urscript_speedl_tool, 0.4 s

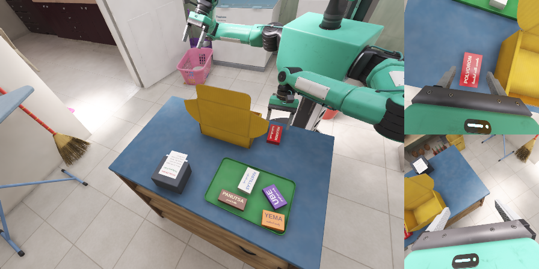R -101 396 915, -48 79 -38, -62 0 78, 110. L 256 640 552, -17 91 -39, -92 0 39, 75. Base. Camera 1508, -10 77 64, 99 12 0

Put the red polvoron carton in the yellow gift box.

speedl(in_tool([0.000, 0.000, 0.000, 0.00, 0.00, 0.00]), a=5) # right
rq_move(0) # right
speedl(in_tool([-0.028, 0.001, 0.091, -0.01, 0.02, 0.02]), a=5) # left
rq_move(97) # left
set_base([0.000, 0.000, 0.000])
